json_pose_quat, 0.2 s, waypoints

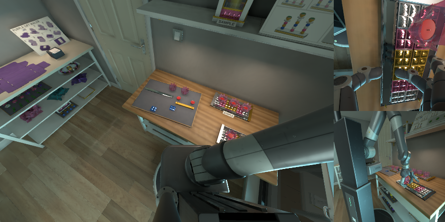R 181 -351 42, 17 -9 -98, 87 -46 19, 26, tips 0 -27 158, 30 98 175, 0 22 160, -30 106 172. Camera 8 156 825, 53 0 -85, 1 -100 0
{"arm": {"position": [0.181, -0.351, 0.042], "rotation": [0.083, 0.854, 0.511, 0.050], "gripper": 0.026, "thumb": [0.000, -0.027, 0.158], "index": [0.030, 0.098, 0.175], "middle": [0.000, 0.022, 0.160], "ring": [-0.030, 0.106, 0.172]}}

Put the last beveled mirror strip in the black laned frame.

{"arm": {"position": [0.196, -0.339, 0.074], "rotation": [0.080, 0.854, 0.512, 0.046], "gripper": 0.030, "thumb": [0.000, -0.029, 0.158], "index": [0.030, 0.117, 0.163], "middle": [0.000, 0.025, 0.160], "ring": [-0.030, 0.115, 0.166]}}
